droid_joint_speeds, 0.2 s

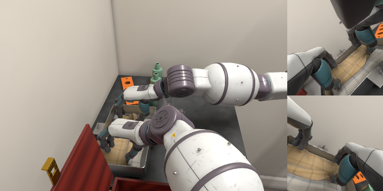R joints 44 17 -31 83 -2 -56 38, 866 -142 55, 30 -2 -95, 95 -7 30, 45, tips 21 25 153, 30 90 155, 6 90 154. L joints 68 28 -77 85 10 -52 69, 840 20 55, 30 -5 -95, -94 12 -30, 45, tips 21 -25 153, 30 -91 155, 6 -90 154. Torso joints 539. Base. Camera 590 493 622, 27 -78 -57, -95 -30 -3

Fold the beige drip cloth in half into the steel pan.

[-0.03, 0.01, 0.00, 0.03, -0.01, -0.01, 0.01, 0.63, 0.000, 0.000, 0.000, 0.000, 0.000, 0.000, 0.000, 0.000, 0.000, 0.01, 0.02, -0.05, 0.03, -0.01, -0.01, 0.05, 0.62, 0.000, 0.000, 0.000, 0.000, 0.000, 0.000, 0.000, 0.000, 0.000, 0.002, 0.000, 0.000, 0.00]
